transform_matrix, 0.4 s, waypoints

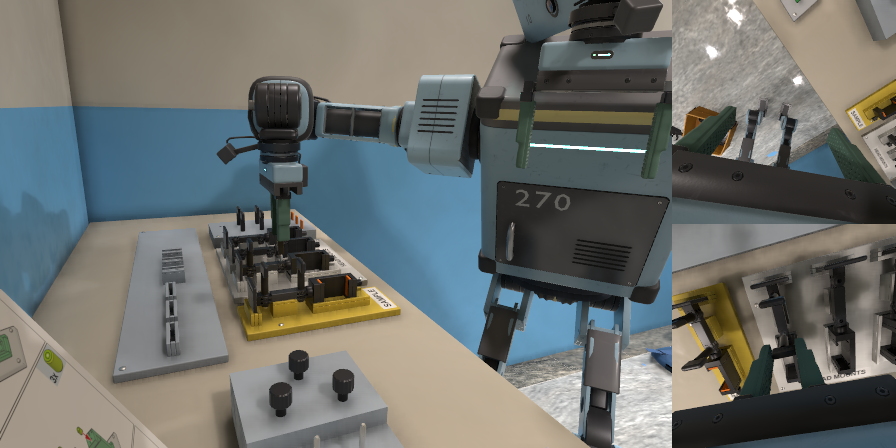R 404 -435 93, 0 0 -100, -63 -77 0, 27. L 432 -4 250, 0 0 -100, 0 -100 0, 110. Base. Camera 969 -13 300, -84 -47 -27, -49 87 2
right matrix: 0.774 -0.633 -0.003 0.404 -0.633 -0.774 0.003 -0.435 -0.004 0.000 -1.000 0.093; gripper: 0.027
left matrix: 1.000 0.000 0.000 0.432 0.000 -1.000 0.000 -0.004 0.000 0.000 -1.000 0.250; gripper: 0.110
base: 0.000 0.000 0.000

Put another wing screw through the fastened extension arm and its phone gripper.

right matrix: 0.774 -0.633 -0.003 0.404 -0.633 -0.774 0.002 -0.435 -0.003 0.000 -1.000 0.082; gripper: 0.000
left matrix: 1.000 0.000 0.000 0.432 0.000 -1.000 0.001 -0.004 0.000 -0.001 -1.000 0.250
